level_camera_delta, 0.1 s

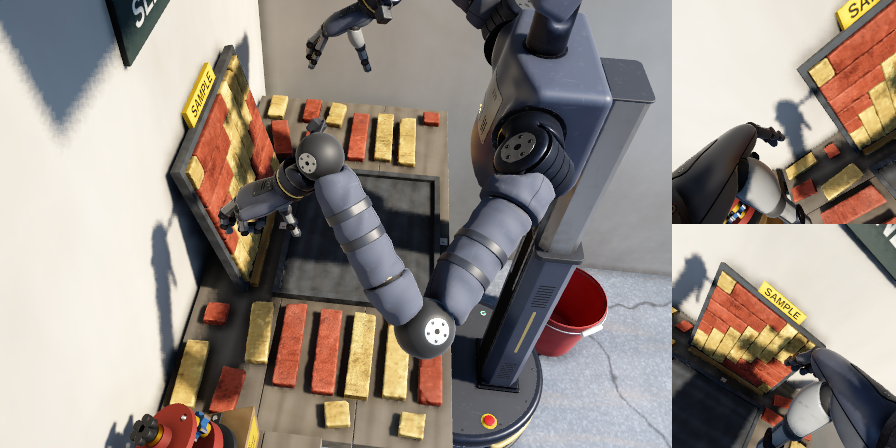R 22 727 1091, 0 100 0, -99 0 12, 96, tips 15 -12 123, 21 106 124, 4 106 125, -13 107 122, -28 104 102. L -114 801 695, 0 100 0, 99 0 -12, 96, tips 15 12 123, 24 -105 124, 6 -106 125, -11 -40 69, -22 -38 65. Base. Camera 1176, 2 75 66, 100 -2 0

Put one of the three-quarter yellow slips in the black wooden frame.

R500500500 L500500500t500500500i499500500m500500500r500500498l500499496 B500500500
